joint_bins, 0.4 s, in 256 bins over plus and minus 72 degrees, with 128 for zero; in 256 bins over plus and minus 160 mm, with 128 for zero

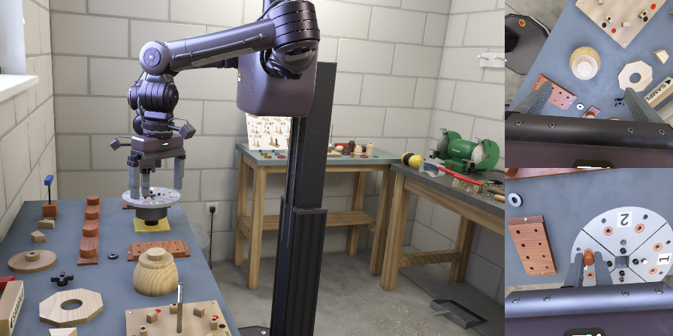R joints 82 4 -108 80 -70 -5 -13, 440 37 137, 0 0 -100, 0 -100 0, 16. L joints 121 68 -133 105 -73 6 67, 439 380 253, 0 1 -100, 84 54 0, 110. Torso joints 915. Base. Camera 538 1333 552, -31 -92 -25, -95 30 7

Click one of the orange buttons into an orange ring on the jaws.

126 127 127 126 130 127 127 0 128 128 128 128 128 128 128 255 128 128 128 128
